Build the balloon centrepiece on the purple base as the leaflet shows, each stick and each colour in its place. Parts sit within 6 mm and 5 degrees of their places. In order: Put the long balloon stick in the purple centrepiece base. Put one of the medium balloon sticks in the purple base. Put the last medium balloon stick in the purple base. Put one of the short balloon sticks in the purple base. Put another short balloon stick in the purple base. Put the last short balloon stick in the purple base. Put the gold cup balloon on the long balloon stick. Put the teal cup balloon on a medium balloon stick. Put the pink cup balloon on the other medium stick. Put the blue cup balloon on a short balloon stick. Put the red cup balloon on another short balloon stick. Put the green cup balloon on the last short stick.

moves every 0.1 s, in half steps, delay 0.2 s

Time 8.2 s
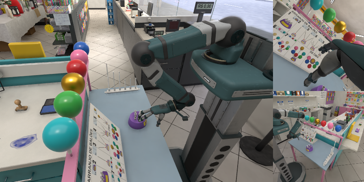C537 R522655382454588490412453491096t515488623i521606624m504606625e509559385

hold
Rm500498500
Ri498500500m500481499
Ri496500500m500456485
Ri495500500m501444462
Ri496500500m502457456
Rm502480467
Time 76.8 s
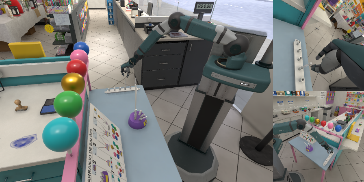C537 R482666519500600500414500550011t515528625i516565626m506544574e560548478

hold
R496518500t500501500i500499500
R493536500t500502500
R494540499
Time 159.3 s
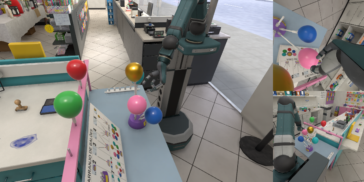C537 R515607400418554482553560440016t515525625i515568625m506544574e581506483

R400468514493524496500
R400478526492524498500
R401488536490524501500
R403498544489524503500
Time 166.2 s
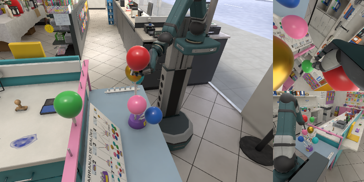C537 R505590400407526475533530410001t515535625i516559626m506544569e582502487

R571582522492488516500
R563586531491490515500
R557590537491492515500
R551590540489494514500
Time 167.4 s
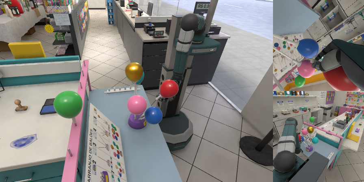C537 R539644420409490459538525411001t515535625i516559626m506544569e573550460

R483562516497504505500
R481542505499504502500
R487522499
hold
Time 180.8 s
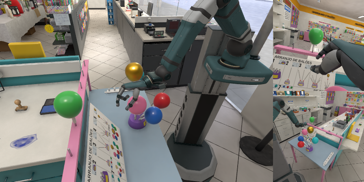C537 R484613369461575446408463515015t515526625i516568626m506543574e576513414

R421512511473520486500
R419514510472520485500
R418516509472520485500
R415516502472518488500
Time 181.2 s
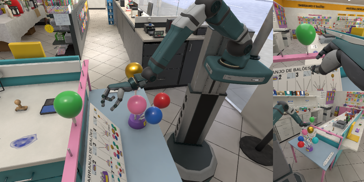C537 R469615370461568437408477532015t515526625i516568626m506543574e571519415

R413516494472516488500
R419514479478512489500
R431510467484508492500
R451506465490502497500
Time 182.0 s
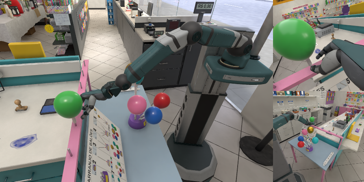C537 R441619360460555426412500548015t515526625i516568626m506543574e559547411

R501498503500500500500
hold
R499500497t500501500i499499500
R496500488
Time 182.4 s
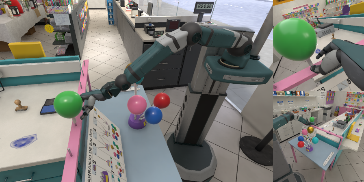C537 R441619360460555426412500548015t515526625i516568626m506543574e559546412

R489500479500498500500
R488500477
R491500480500498500500
R495498490
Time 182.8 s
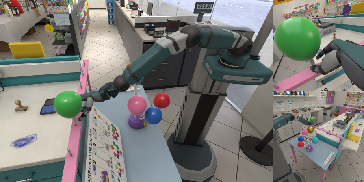C537 R440619357461555426412500547014t515526625i515568626m506543574e559549411

hold
hold
Rt500506500i501493500
hold
Rt500506500i501493500
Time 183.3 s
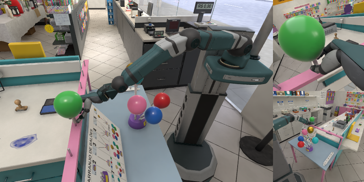C537 R439619355461555426411501546014t515526625i515567626m506543574e559552410

Rt500506500i501493500
Rt500506500i501493500
Rt500504500
Rt500505498i500494498m500500499
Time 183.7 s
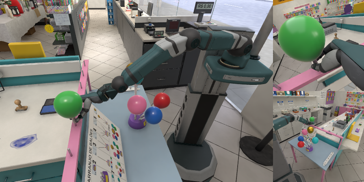C537 R439619355461555426411500546004t515533625i516560626m506543574e559552410

Rm500500497
hold
Ri501496498m500500497
Rm500500497
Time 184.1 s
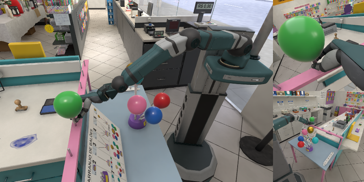C537 R439619355461555426411500547002t515534625i516558626m506543572e559552410

hold
hold
R500480500
R502460501
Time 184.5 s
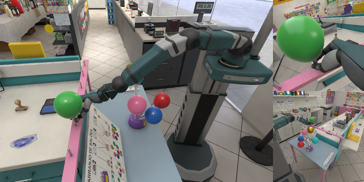C537 R439619355461555426411500546002t515534625i516558626m506544569e559552410

R505446510
R513442522499502502500
R523438542497506501500
R533438562496508500500
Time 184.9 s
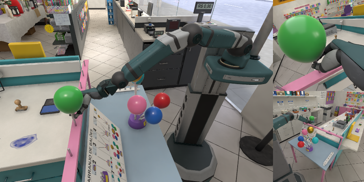C537 R439612356461555426412500547002t515534625i516558626m506544569e560546410

R540440573493510500500
R542446577493512500500
R545454581493512500500
R545458584493514500500
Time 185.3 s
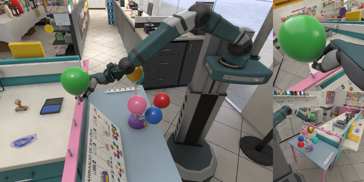C537 R445598368456551426415501552002t515534625i516558626m506544569e565527416

R546460586493514500500
R548464587492514502500
R550468587492514502500
R549472588492516502500
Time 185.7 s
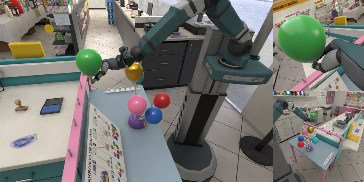C537 R456587389447546429421504561002t515534625i516558626m506544569e576508426

R549476588491516504500
R551478589490516505500
R553484590490518505500
R553490590489518507500
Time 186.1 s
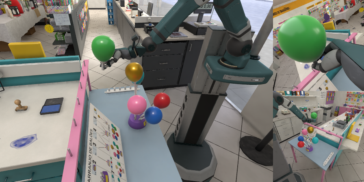C537 R466581406439541432428506569002t515534625i516558626m506544569e583501432

R556496590489518510500
R557502591489520510500
R561510588487520511500
R563516585487520511500
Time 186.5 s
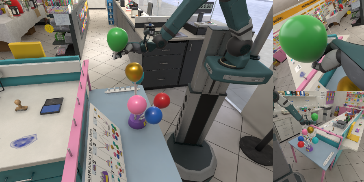C537 R479578428427530439438508578002t515534625i516558626m506544569e592494439

R566524580487520513500
R569534572487518513500
R573546561487516513500
R574558547487514513500
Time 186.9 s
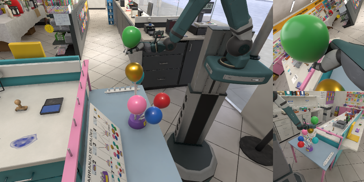C537 R492581444417520447448511585002t515534625i516558626m506544569e593494443

R574566533487512513500
R575574520488508512500
R572580509487506511500
R571584503488504509500
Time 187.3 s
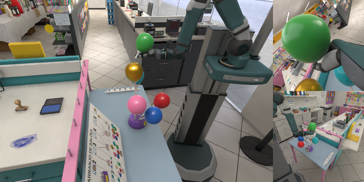C537 R508592454411507455456514589002t515534625i516558626m506544569e584501449

R567586498488504504500
R562588498487504502500
R552592499488504500500
R539596501489504498500
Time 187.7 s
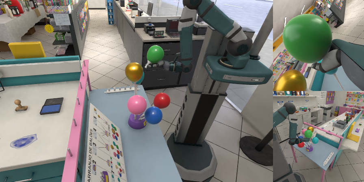C537 R525612455409498459459521589002t515534625i516558626m506544569e564527455

R526600504490504494500
R513602506491502492500
R501604503492502490500
R490602501492500490500t501505499m500500499
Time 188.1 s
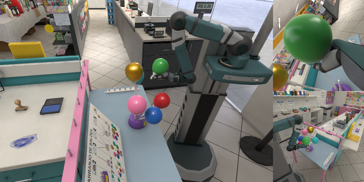C537 R532633456408497461462529588002t515534625i516558626m506544569e556551458

R478596494494498491500
R471584487496496491500
R475564483500494493500
R483540482500494496500
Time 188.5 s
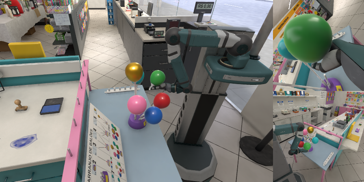C537 R529655455408499461463536586002t516534625i516558626m506544568e554568456

R492520490
hold
R500500500
hold
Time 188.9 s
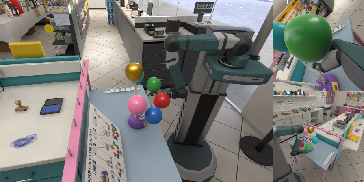C537 R526663452409501458461537585002t516534625i516558626m506544568e554572454

hold
R499500497503498495500
R499502495505498491500
R499502495506496490500
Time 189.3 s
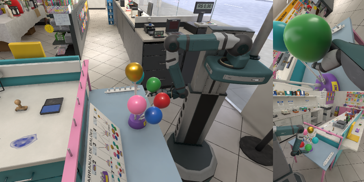C537 R526663452409502458461537585002t516534625i516558626m506544568e554571454

R499502495507496488500
R499504495507496488500
R497504493505496489500
R497504493504498493500
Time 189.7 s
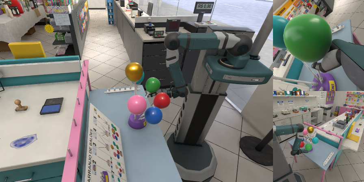C537 R526664451411512456462536585002t516534625i516558626m506544568e553567453

R498504496501498498500
R498506496
R498506496502498501500
R498506496
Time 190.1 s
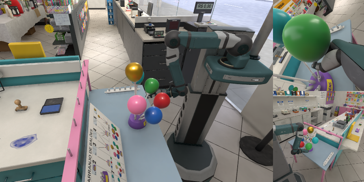C537 R525665449413516454462536585002t516534625i516558626m506544568e553566453

R498506496
hold
hold
R500500500
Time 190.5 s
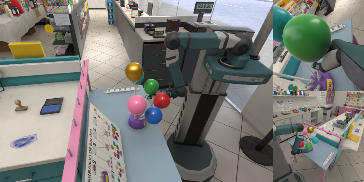C537 R524666449413516454461535585002t516534625i516558626m506544568e553567452

hold
hold
hold
hold
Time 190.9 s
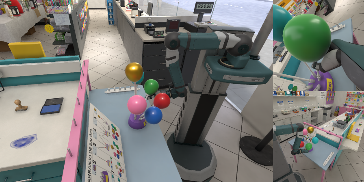C537 R524667449413516454461535585002t516534625i516558626m506544568e553567452

R497504498
R496508495500498500500
R497510493
R497510493
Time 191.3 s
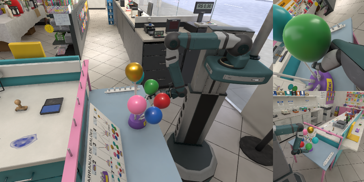C537 R524667449413516453461535585002t516534625i516558626m506544568e553568452

R496510495500498500500
R496508495
R498506496
R498504496
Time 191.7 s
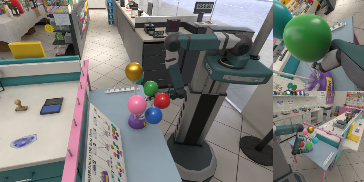C537 R523669447414516452460535585002t516534625i516558626m506544568e553570451

hold
R500500500500500500500t500504499i500497499
Rt500501500i500499500
Rt500499500i500501500
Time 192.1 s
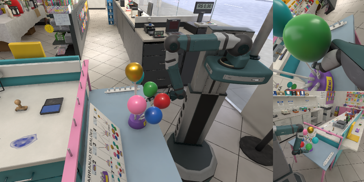C537 R523670447414516452459535584002t516534625i516558626m506544568e553570450

Rt500497500i500503500
Rt500495500i500505500
Rt500493500i499508500m500500502
Rt500495500i499506500m500499503
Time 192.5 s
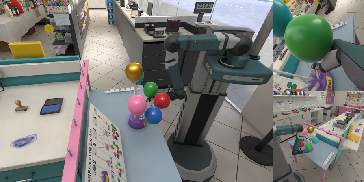C537 R523670447414516452459535584004t516532625i516560626m506544568e553570450

Rm500499504
hold
Rm500500502
Rm500501502
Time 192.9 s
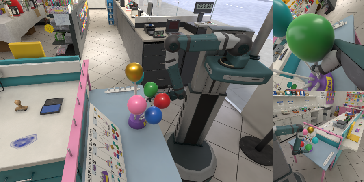C537 R523670447414516452459535584013t515527625i515567626m507543571e553570450

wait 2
R515510502t500490500i500510500
R530520504500502500500t500488500i500512500
R540524508500504500500
R547524512501504498500
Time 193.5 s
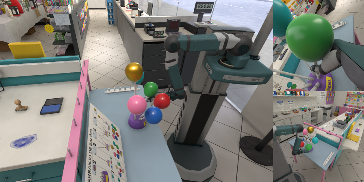C537 R525672447414516452460535585020t515522625i515571626m507544574e553574451

R562522521505508496500
R576514529506510494500
R583502536507512492500
R585494542507516488500
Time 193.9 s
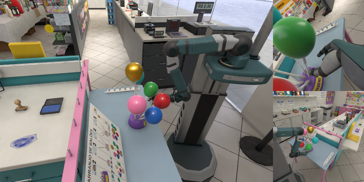C537 R537676451412519457464534587032t515515625i515579626m507544574e555581456

R578488540508516486500
R570486535507516488500
R553488528505512491500
R537492520504510493500
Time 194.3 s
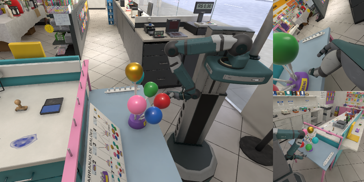C537 R555675459410529468477531592032t515515625i515579626m507544574e559583468

R517496510
R505498503
hold
hold
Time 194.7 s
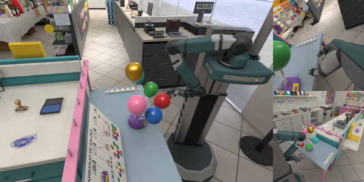C537 R561674463410534474484530594032t515515625i515579626m507544574e561584472

hold
hold
hold
R498500499
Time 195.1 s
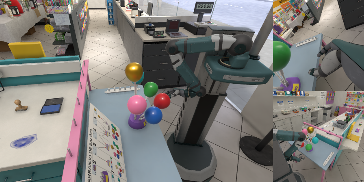C537 R562674463410534474484530594032t515515625i515579626m507544574e561584473

hold
hold
hold
hold
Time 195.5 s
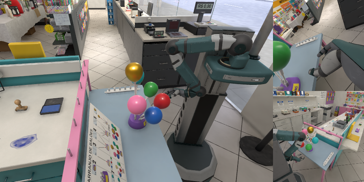C537 R561674463410534474484530594032t515515625i515579626m507544574e561584472

done
